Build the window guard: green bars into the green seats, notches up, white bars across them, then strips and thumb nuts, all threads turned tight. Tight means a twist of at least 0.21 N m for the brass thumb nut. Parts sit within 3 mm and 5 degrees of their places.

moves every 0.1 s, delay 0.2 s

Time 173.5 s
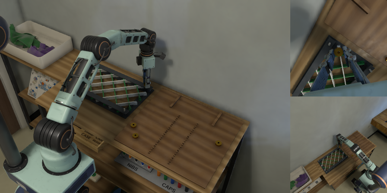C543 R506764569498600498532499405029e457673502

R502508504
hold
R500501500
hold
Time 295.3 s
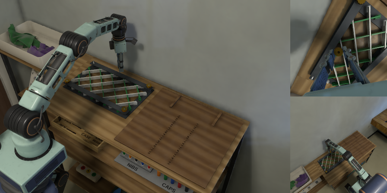C543 R465759595499600500523500403028e425672519

B499513500
B499507500
B499503500
B500504500
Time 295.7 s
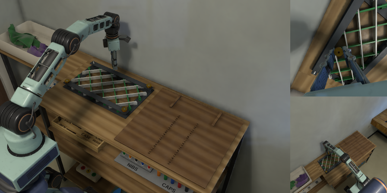C543 R459759598499600500522500403028e419672522

B501510500
B502516500
B503521500
B503526500
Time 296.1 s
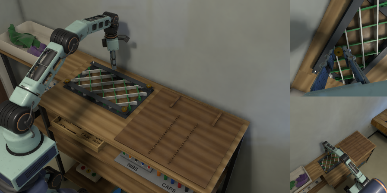C543 R456759600499600500522500403028e416672524

B503530500
B503533500
B504534500
B504535500
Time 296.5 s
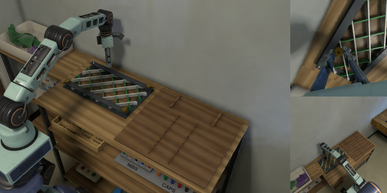C543 R447759607499600500522500403028e407672532

B504535500
B504535500
B503533500
B503530499
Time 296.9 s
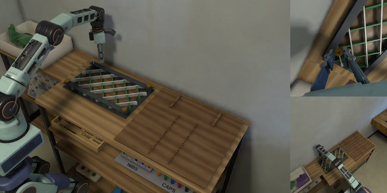C543 R436759618499600500522500403028e395672543

B503527499
B503522500
B502517501
B501511500
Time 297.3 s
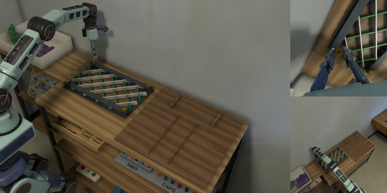C543 R426759626499600500522500403028e386672550

B500505500
hold
hold
hold
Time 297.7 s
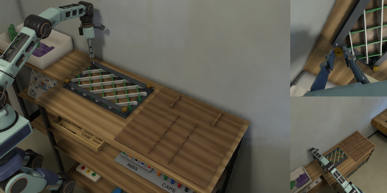C543 R423759628499600500522500403028e383672552

hold
R500495500
R500491500
R502489503
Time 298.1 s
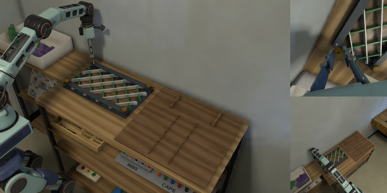C543 R423759628499600500522500403028e384672552

R503493506
R502506505
R501519503500500499500
R501526501500500499500
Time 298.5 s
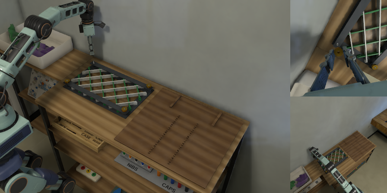C543 R424755630499600500522500403028e384675553

R501526500
R501520500
R500511500
R500503500
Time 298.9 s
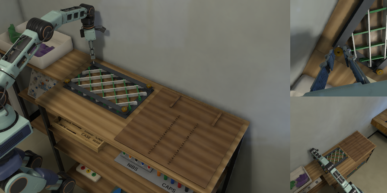C543 R424766630499600499522499403028e385678555

hold
hold
R500500500
R499502500
R499505500
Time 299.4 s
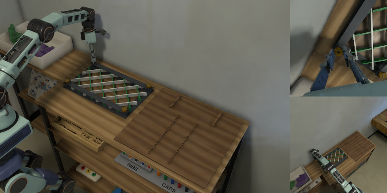C543 R424768630500600500522500403028e385679555

R499506500
R500506500
R500505500
R500505500
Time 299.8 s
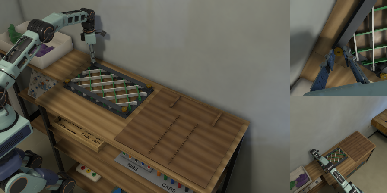C543 R424770630500600499522500403028e385679555

R500505500
R500506500
R500505500
R500504500
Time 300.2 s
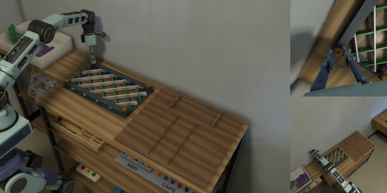C543 R424773630500600499522500403028e385680555

R500504500
hold
hold
R500504500500522500500
R500503500500543500500
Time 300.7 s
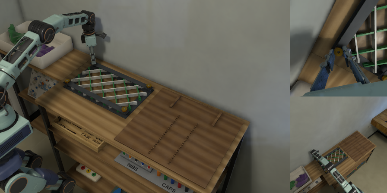C543 R424773630500600500523500403028e385681555

R500503500500551500500
R500503500500552500500
R500503499499553500500
R500503499499553500500
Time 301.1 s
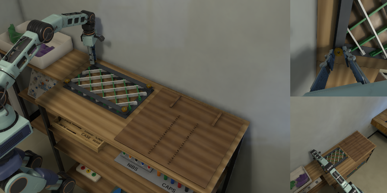C543 R424773630500600500463500407028e383680557

R499503499500552500500
R499502499500553500500
R499502499499552501500
R499502499499553501500
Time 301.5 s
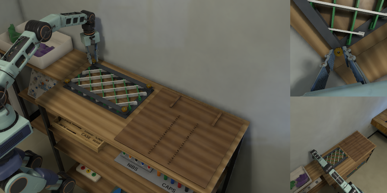C543 R424773631500600500408500460028e380680558

R498502499499553501500
R498502499500552500500e490501505
R498502499500552500500
R498501499500553501500
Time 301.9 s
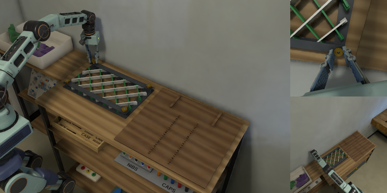C543 R424773631500600500407500536028e377681560

R497501499500553501500
R497501499500552501500
R497501500500551501500
R497501500500552501500
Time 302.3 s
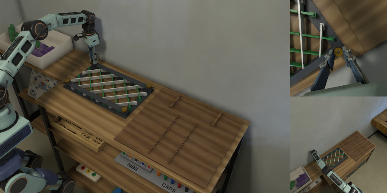C543 R424773630501600500460500592028e374682561

R497501500500552501500
R496501500500552501500
R496500501500553501500
R497500501500548501500
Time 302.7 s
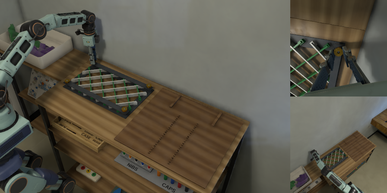C543 R425773630500600499536501593028e372684562

R497500501500531501500
R497500501500508500510
R497500501500480501500e498500500
R497500501500457501500
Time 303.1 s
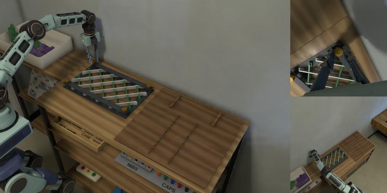C543 R424773630500600499580501560028e371684563

R500500500500449500500
R500500500501447500500
R500500500500447501500
R500500500500447500500
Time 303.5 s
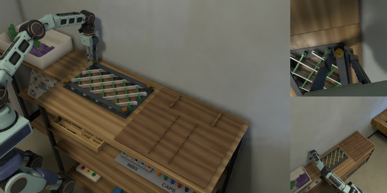C543 R424773630500600499530501595038e372683562

R500500500500448500500
R499499500500448500500
R501500500500448500500
R501501500500446500500
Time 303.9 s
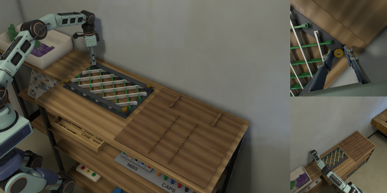C543 R423773630500600499453500588038e375682561

R500500500500447500500
R500500500500446500500
R500500500500447500500
R500500500500448500500
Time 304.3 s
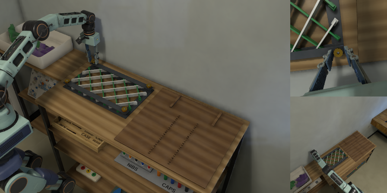C543 R424773630500600499404500527038e378681559

R500500500500447500500e504500498
R500500499500447500500
R500500499500447500500
R500500500500447500500
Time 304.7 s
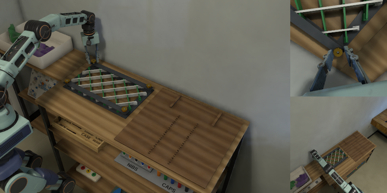C543 R424773630500600499414499449038e381680558

R500500500500448500500
R500500500500446500500
R500500500500447500500
R500500500500452500500
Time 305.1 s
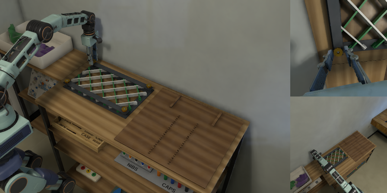C543 R424773630500600499477499403038e384680556

R500500500500469500500
R501500500500489500500
hold
hold
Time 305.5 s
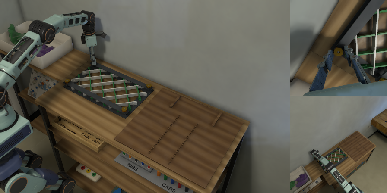C543 R424773630500600499533499406038e386681555

R499500500500523500462
R499500500500545500500
R500500500500552500500
R501500500500552500500
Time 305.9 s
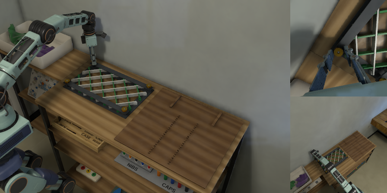C543 R424773630500600499511499401032e385681556

R500500499500553500500
R500500499500553500500e490500506
R500500499499554500500
R500500499499553500500
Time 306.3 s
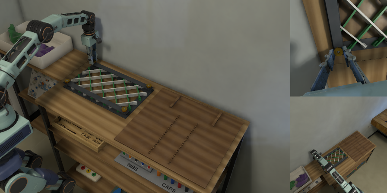C543 R424773631499600500437499422028e381681557

R499500498499552500500
R499500498499554500500
R499500498499553500500
R498500498499554500500
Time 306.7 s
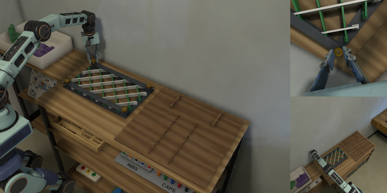C543 R424773631500600500400500491028e378681559

R498500498500552501500
R497500498500552501500
R497500498499553501500
R497500499499553501500
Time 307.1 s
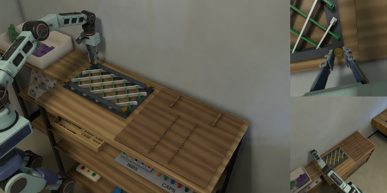C543 R424773631500600500425500566028e376682560

R496500499500553501500
R496500499500553501500
R496500500500553501500
R496500500500553501500
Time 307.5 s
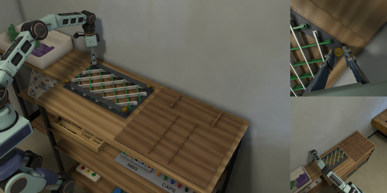C543 R425774630500600500495500600028e374683561

R496500501500553501500e491506505
R496500501500550501500
R496500502500532500500
R496500502500508500510
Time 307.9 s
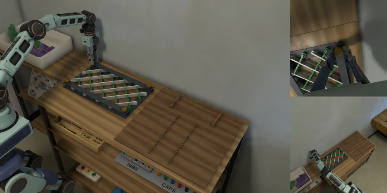C543 R425774630500600499568501573028e371685563

R496500502500479501500
R497500501500457501500
R501500500500448500500
R501500500500446500500
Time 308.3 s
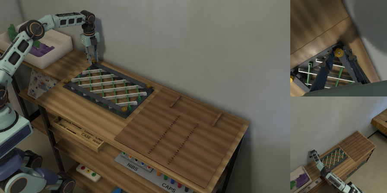C543 R423774630499600499565501576038e371684563

R500500500500446500500
R500500500500447500500
R500500500500447501500
R500500500500446501500
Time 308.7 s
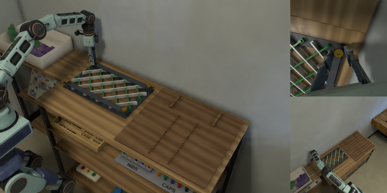C543 R424774630500600499491501600038e374683561

R500500499500447500500
R499499500500447500500
R500499500500447500500
R501500500500446500500
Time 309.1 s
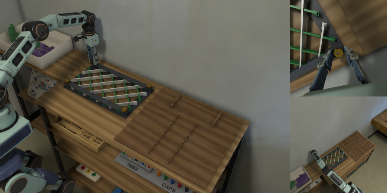C543 R423774630499600499422500563038e377682560

R500501500500446500500
R500501500500447500500
R500500500500448500500e504499498
R500500500500448500500
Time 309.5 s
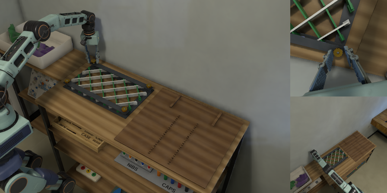C543 R424774630500600499401500486038e380681558

R500500500500446501500
R500500499500447501500
R501500499500448500500
R500500500501447500500
